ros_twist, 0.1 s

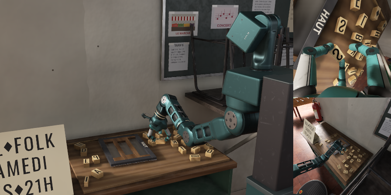R 714 -44 90, 37 -32 -87, -9 -95 31, 50, tips 0 -34 153, 26 15 151, -31 18 153. Base. Camera -656 742 765, 85 -44 -28, -45 -89 1

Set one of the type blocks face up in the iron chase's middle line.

twist: {linear: {x: 0.006, y: 0.268, z: 0.000}, angular: {x: -0.07, y: 0.01, z: 0.67}}
gripper: {position: 0.035}
thumb: {thumb_x: 0.000, thumb_y: 0.000, thumb_z: 0.000}
index: {index_x: 0.000, index_y: 0.000, index_z: 0.000}
middle: {middle_x: 0.000, middle_y: 0.000, middle_z: 0.000}
cmd_vel: {linear: {x: 0.000, y: 0.000}, angular: {z: 0.00}}
